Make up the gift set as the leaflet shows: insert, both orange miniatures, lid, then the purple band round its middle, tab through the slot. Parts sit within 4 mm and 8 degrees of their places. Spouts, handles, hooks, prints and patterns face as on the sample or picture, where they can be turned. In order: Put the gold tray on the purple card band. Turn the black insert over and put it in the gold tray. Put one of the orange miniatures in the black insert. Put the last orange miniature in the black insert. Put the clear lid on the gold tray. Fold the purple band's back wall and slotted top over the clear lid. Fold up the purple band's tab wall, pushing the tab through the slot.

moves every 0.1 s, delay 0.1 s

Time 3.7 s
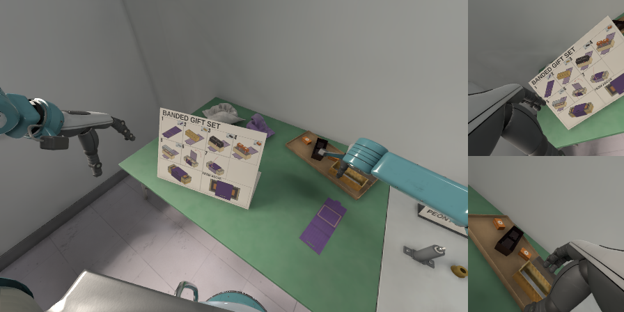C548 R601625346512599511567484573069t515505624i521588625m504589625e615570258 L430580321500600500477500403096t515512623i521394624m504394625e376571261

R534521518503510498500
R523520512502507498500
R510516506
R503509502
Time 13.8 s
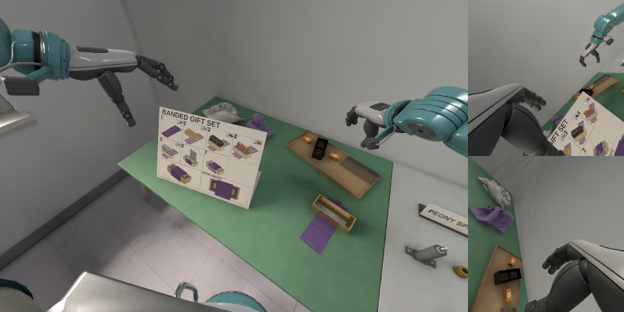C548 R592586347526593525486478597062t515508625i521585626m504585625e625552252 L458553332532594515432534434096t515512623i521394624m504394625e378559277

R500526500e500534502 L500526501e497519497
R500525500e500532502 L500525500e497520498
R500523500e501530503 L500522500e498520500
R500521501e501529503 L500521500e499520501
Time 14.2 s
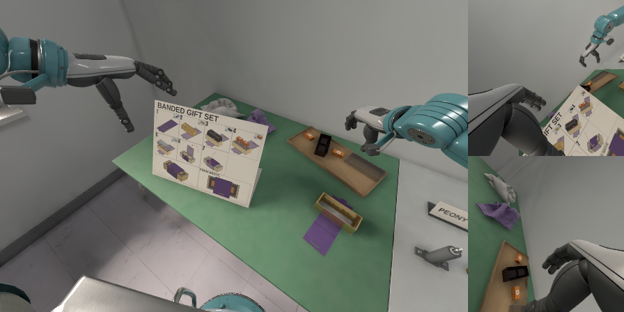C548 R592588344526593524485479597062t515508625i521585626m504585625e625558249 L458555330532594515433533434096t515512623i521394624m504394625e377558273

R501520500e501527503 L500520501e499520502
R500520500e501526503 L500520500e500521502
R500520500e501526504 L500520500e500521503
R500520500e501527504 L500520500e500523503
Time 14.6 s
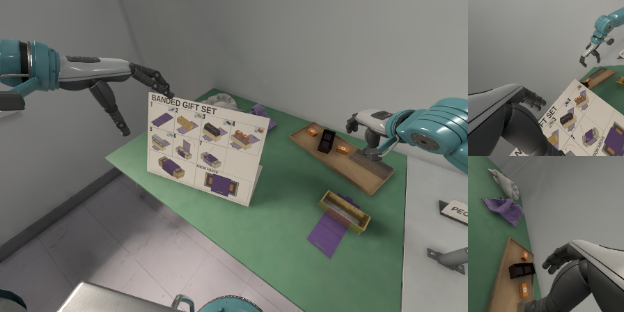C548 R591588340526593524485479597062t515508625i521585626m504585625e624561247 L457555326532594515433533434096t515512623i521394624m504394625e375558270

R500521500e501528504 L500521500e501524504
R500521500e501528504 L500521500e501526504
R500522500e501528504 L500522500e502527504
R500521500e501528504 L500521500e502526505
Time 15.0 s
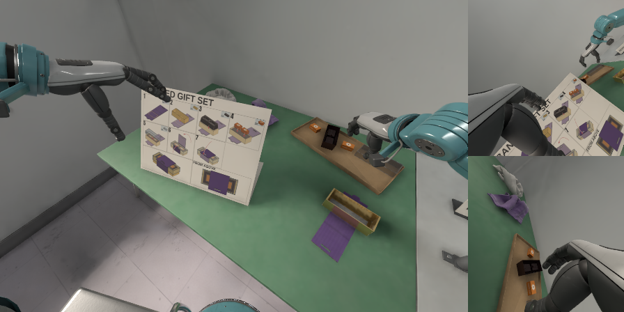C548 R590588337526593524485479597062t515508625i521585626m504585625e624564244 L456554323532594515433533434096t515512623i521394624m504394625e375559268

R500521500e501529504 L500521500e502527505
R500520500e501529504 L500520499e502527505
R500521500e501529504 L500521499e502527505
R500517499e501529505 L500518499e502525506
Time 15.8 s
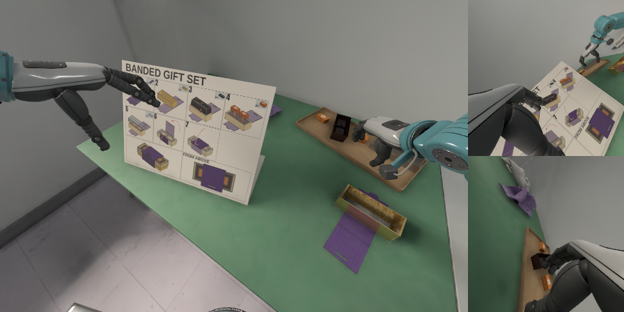C548 R588585328526593524485479597062t515508625i521585626m504585625e623569239 L454551314532594515433534434096t515512623i521394624m504394625e374561264

L500501500500500500500
R500501501
L500501500
hold
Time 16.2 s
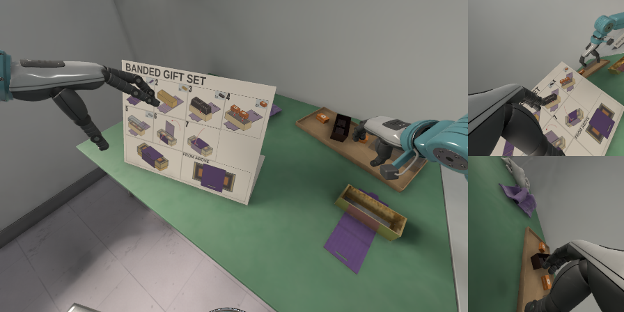C548 R588584328526593525485479597062t515508625i521585626m504585625e623569240 L454551314532594515433534434096t515512623i521394624m504394625e374562264

R500501503500498499500
R501501508500496498500
R502501516500491497500
R503500523499486496500
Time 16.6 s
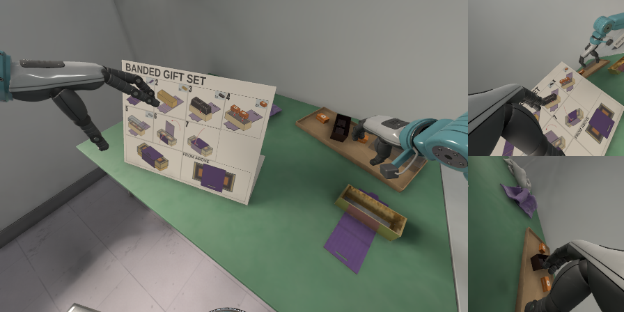C548 R588585329527593525482479596062t515508625i521585626m504585625e622569240 L454551314532594515433534434096t515512623i521394624m504394625e374562264

R505501530498481494500
R506501537498477492500
R507501541499474492500
R507500542499473491500
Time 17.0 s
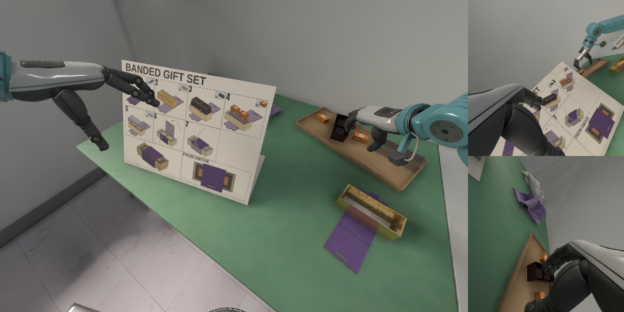C548 R590585342527592530456484588062t515508625i521585626m504585625e620567247 L454551314532594515433534434096t515512623i521394624m504394625e374562264

R508501542499474491500
R508501541498475491500
R507504535499478492500
R505507528499482494500
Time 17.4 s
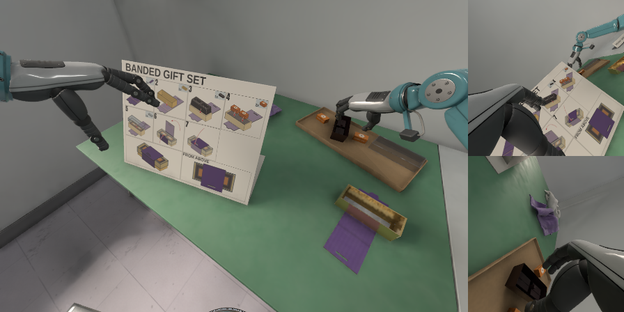C548 R593585360525589537425494566062t515508625i521585626m504585625e612561261 L454551314532594515433534434096t515512623i521394624m504394625e374562264

R504512518499488496500
R502513510500493497500
R502510503
hold
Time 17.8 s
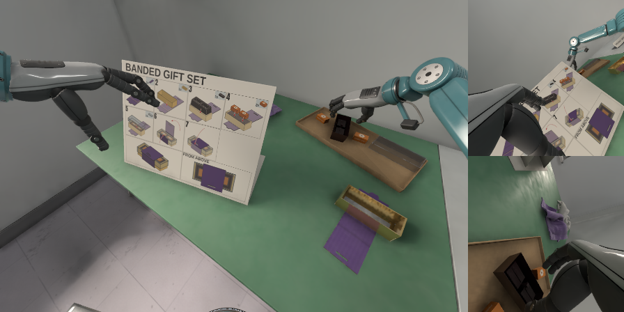C548 R594589369523588541413499550062t515508625i521585626m504585625e603557270 L454551314532594515433534434096t515512623i521394624m504394625e374562264

hold
hold
hold
Li499500500m500505500
Li497500500m500529496
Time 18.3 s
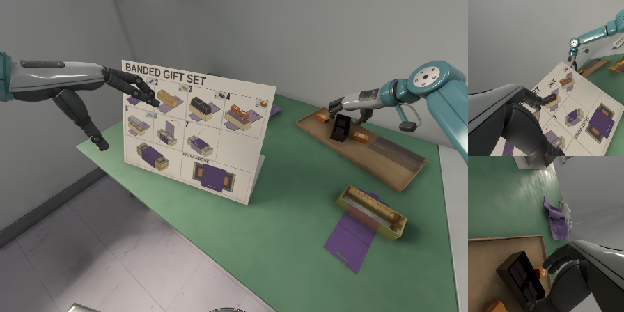C548 R595590369523588541413500549062t515508625i521585626m504585625e603557270 L454551314532594515433534434096t515512623i521394624m504394625e374562264

Li495500500m501554477
Li495500500m502554460
Lm502533455
Lm501512470
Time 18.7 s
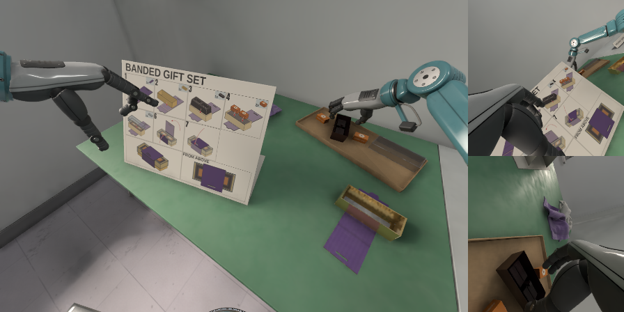C548 R595590369523588541413500549062t515508625i521585626m504585625e603557270 L454551314532594515433534434074t515512623i516395624m505451596e374562264

hold
Lm500501496
Lm500500498
hold
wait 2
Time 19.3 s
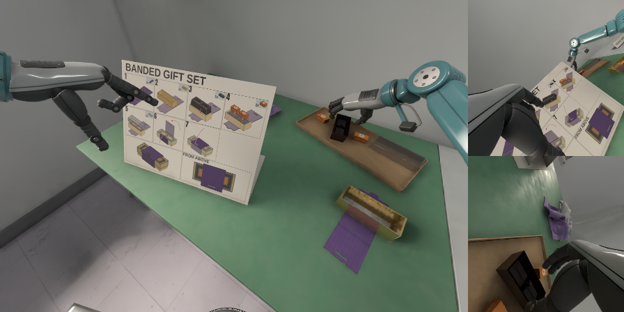C548 R595590369523588541413500549062t515508625i521585626m504585625e603557270 L454551314532594515433534434072t515512623i515395624m506456574e374562264

R500504501 Lt500498501i500506502
R500509500 Lt500493502i500513502
R500514500 Lt500488501i500516501
R501516500500499500500 Lt500488501i500512500
R500515500 Lt500490500i500509499
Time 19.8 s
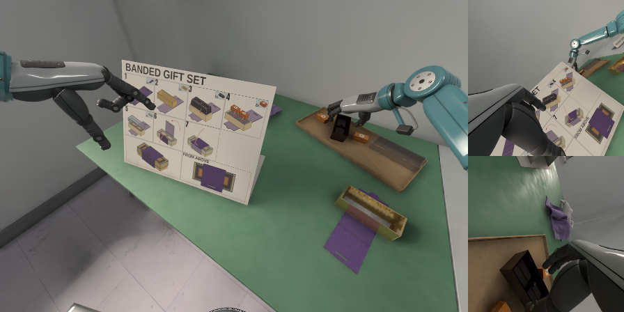C548 R595593369523588541413500549062t515508625i521585626m504585625e602559270 L454551314532594515433534434060t515507624i515407626m506456574e374562264

R500511500 Li500511500
R500506500 Li500512500
Lt500498498i500512500
Lt500493499i500512500
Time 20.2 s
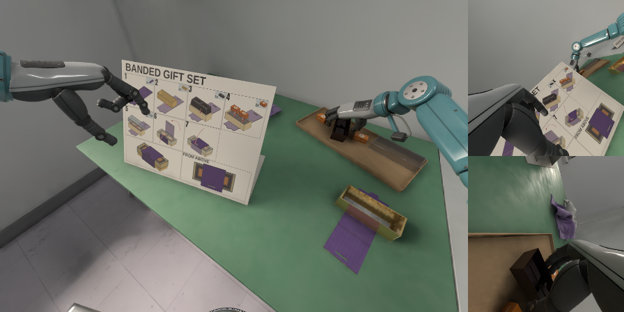C548 R595598369523588541413500549062t515508625i521585626m504585625e601561270 L454551314532594515433534434043t515496625i515420625m506456574e374562264

Lt500490500i500505500
Lt500489500i500505500
Lt500489500i500503500
Lt500489500
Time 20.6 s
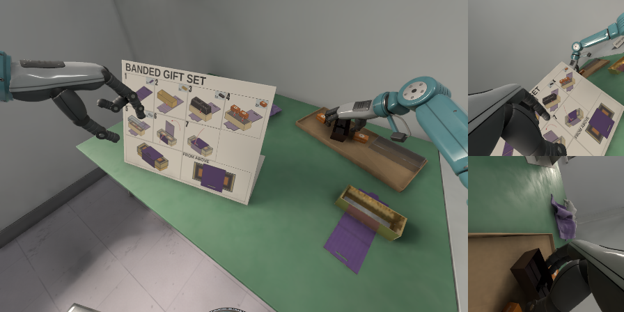C548 R595598369523588541413500549062t515508625i521585626m504585625e601561270 L454551314532594515433534434029t515487625i515429625m506456574e374562264

Lt500493500i500501500
Rt500501500i500499500m500499500 Lt501492498i501511497m500500499
Rt500505500i500495500m500495500 Lt500498500i500501500m500500501
Lt500496499i500503499m500500501
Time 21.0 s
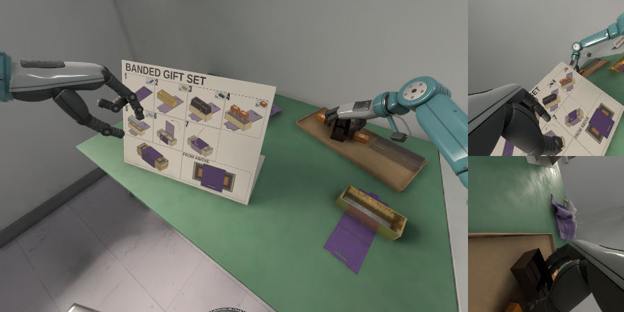C548 R595598369523588541413500549062t515509625i521585626m504585625e601561270 L454551314532594515433534434017t515477624i516434625m506456574e374562264

Ri500496500m500495500 Lt500487497i501509497m500500498
Rt500504500i500495500m500495500 Lt499499501i499497501m500500499
Rt500504500i500495500m500495500 Lt500497500i500502500
Rt500504500i500495500m500495500 Lt500506502i499492502m500500501
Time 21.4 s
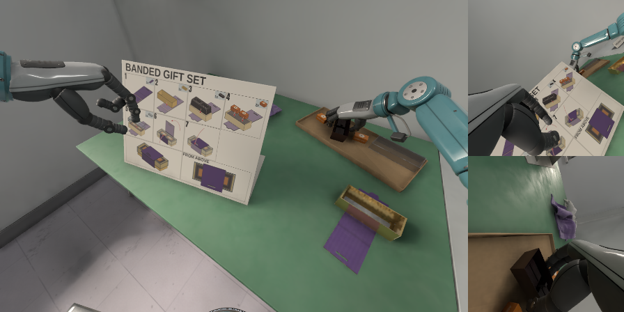C548 R595598369523588541413500549051t515513625i521580626m504579626e601561270 L454551314532594515433534434004t516468623i516441623m506457573e374562264

Rt500504500i500495500m500495500 Lm500500501
Rt500504500i500494500m500495500
Rt500499500i500494500m500499500
Rt500503499i500498499m500499499
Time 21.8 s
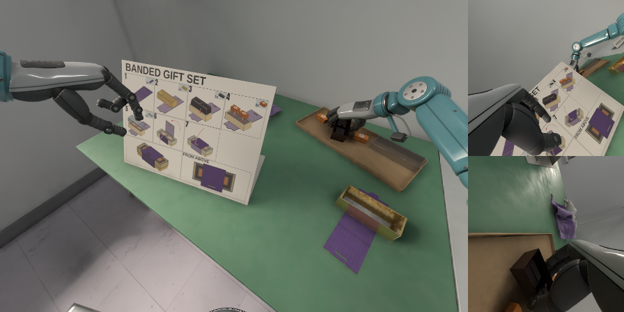C548 R595598369523588541413500549043t515516625i521574626m504574626e601561270 L454551314532594515433534434013t515473624i516434625m506456574e374562264

Ri500500499
hold
hold
R500493500 L501499501501501499500
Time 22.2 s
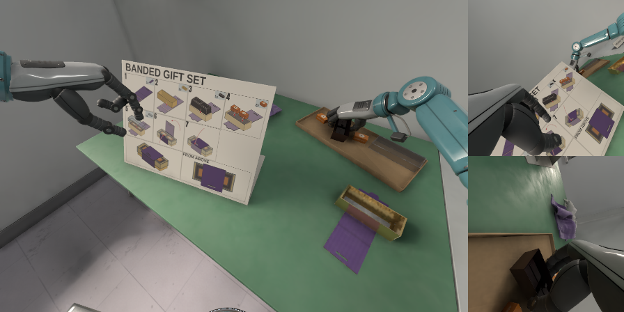C548 R595598369523588541413500549043t515516624i521574625m504575625e601561270 L454551314532594515433534434014t515474625i516433625m506456574e374562264

R500485500499500501500 L503498501502502499500
R497474499499500503500 L505496502504503498500
R491466497498501505500 L507494503506504497500
R481463493495501511500 L509492505507505496500
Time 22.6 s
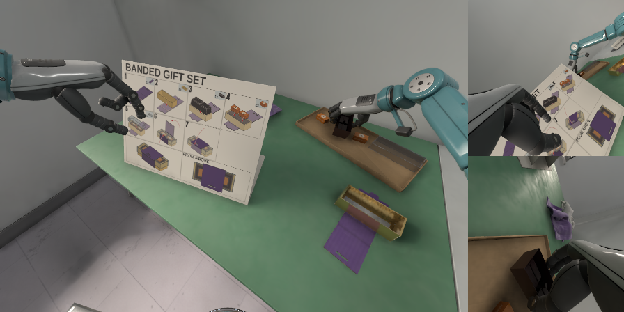C548 R594592369521589541413499549043t515516624i521574625m504575625e602558270 L455550314534593517432537437014t515474625i516433625m506456574e375562264

R471464490492501518500 L512490506509506495500
R465467488491502522500 L515488507511508493500
R463468487490502523500e499494502 L517486508512510492500
R463469487490501523500e498496502 L518485509513510492500
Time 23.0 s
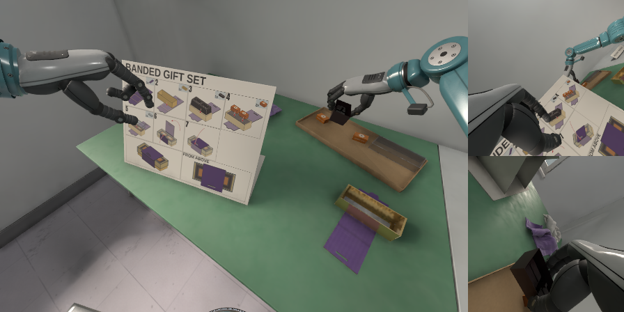C548 R583577364501595532416484551043t515516624i521574625m504575625e601554272 L461546317543587525430549449014t515474625i516433625m506456574e376564266

R463470487490501524500e498499502 L518485509514510492500
R463470487490501524500 L518485510514511492500
R463470487490502523500 L519485510514511492500
R463471487490502523500 L519485510514511492500
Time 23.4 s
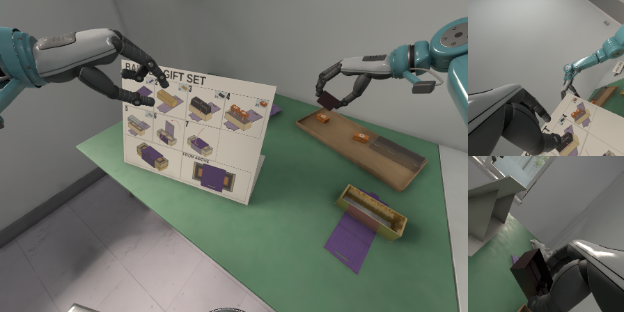C548 R565564358469593518426464557043t515516624i521574625m504575625e601553272 L469539321557575533430565471014t515474625i516433625m506456574e381568272

R463472486490502524500 L519485510514511492500
R463472487491501524500 L519485510514510492500
R463472487491501523500 L519485510514510492500
R462472486490502523500 L519485510514511491500
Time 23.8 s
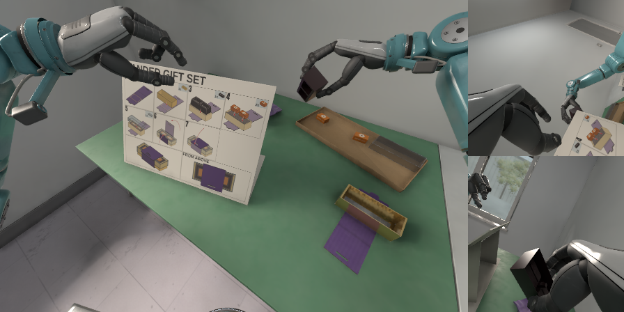C548 R548551352439579507442450565043t515516624i521574625m504575625e599558272 L477532325570561537436576497014t515474625i516433625m506456574e390574281

R462472486490502524500 L519485510514511491500
R462473486490501524500 L518486510513510492500
R462473486490501524500 L517487510513509493500
R462473486491502523500e490517498 L516488509512508494500
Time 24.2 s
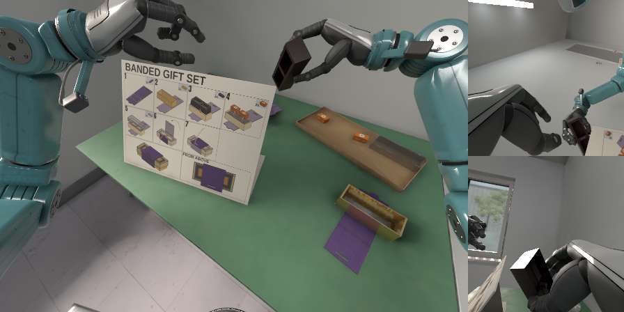C548 R531538346416555499462444574043t515516624i521574625m504575625e596565272 L486525329583544535447582522014t515474625i516433625m506456574e404580290

R463474487491502522500e489515498 L514489508510507494500
R467478488492501520500e488513500 L511492506508506495500
R473482490493501516500 L509494505506505497500
R482488493495501511500 L506495504504503498500
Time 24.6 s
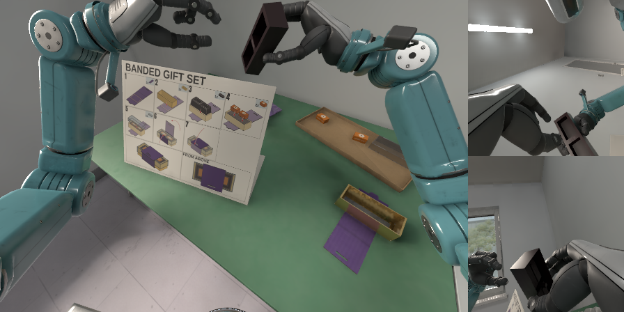C548 R515526341403526496482445581043t515516624i521574625m504575625e591572271 L492520333590531531458581540014t515474625i516433625m506456574e416581296

R489492495497500507500 L504497502503502498500
R494496498499500504500
hold
hold
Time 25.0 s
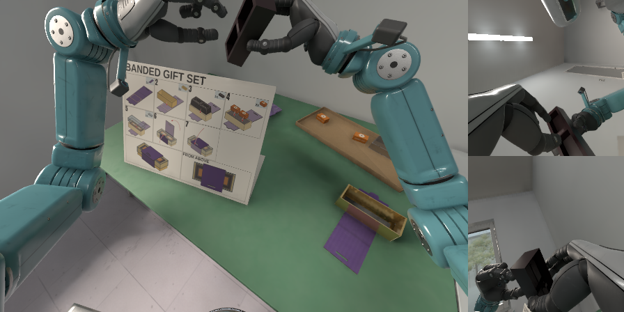C548 R510522338401514496489447584043t515516624i521574625m504575625e589574272 L494519334592527529461581545014t515474625i516433625m506456574e420581297

hold
L505501502
L511502504499500501500
L516503506
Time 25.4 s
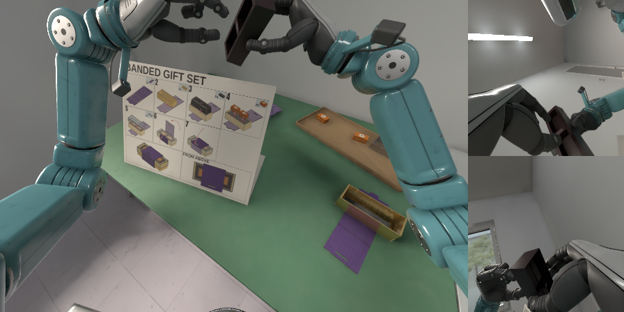C548 R510522338401513496489447584043t515516624i521574625m504575625e589574272 L496519334591528530461581545014t515474625i516433625m506456574e420581298

L517504506499499500500
L515504505
L513504504500500500500
hold
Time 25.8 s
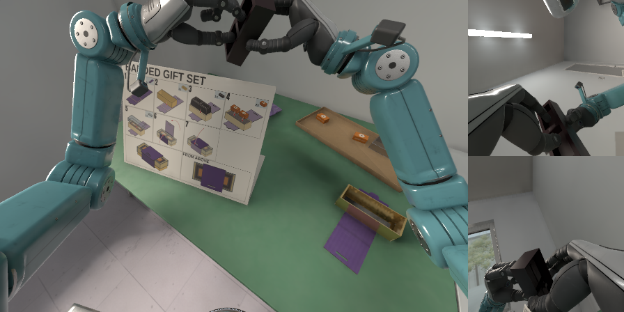C548 R510522339401513496489447584043t515516624i521574625m504575625e588574272 L502520336591528530461581544014t515474625i516433625m506456574e424580299

L503501501
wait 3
Lt500493500i500504500
hold
hold
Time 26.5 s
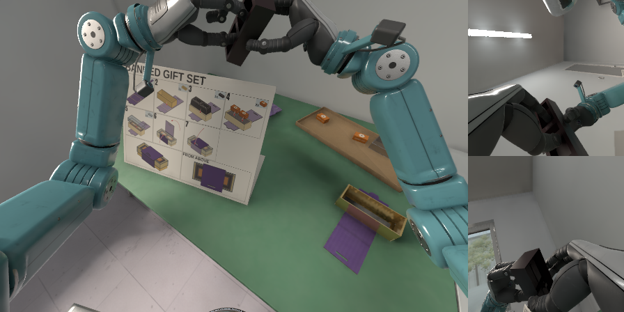C548 R510522339401513496489447584043t515516624i521574625m504575625e588574272 L504521337591528530461581544013t515473625i516434625m506456574e425580299

Lt500495500i500504500
Lt500495500i500504500
Li500504500
Lt499495500i500504500
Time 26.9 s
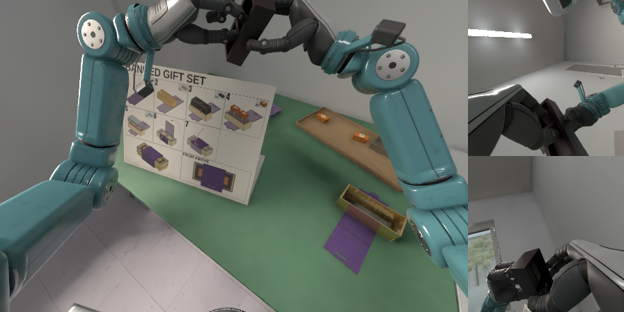C548 R510522339401513496489447584043t515516624i521574625m504575625e588574272 L504521337591528530461581544003t516465625i516439625m506456574e425580299

Li500504500
Lt500499499i500501500
Lt500497498i500502499m500500499
Lm500500498
Lt500495499i500504499m500500497
